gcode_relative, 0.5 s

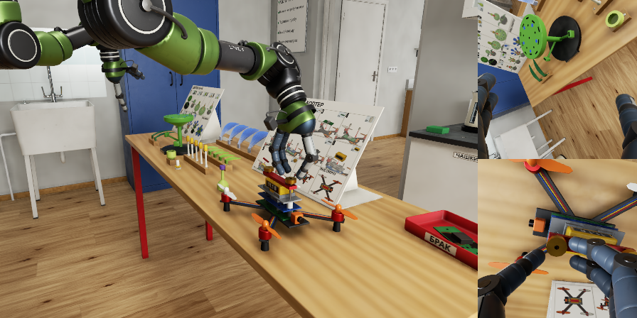R 568 -219 925, 0 4 -100, -7 100 4, 26, tips 0 -22 146, 12 21 147, -12 21 147. L 482 495 1065, 59 41 -70, -58 -39 -72, 126, tips 0 75 145, 12 -74 147, -12 -74 147. Base. Camera 52 -688 1148, 59 76 -27, 79 -62 -1

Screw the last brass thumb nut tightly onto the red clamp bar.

T1 G91 G1 X0.4 Y0.6 Z0.1 A0.1 B-0.2 C56.3 S25.5
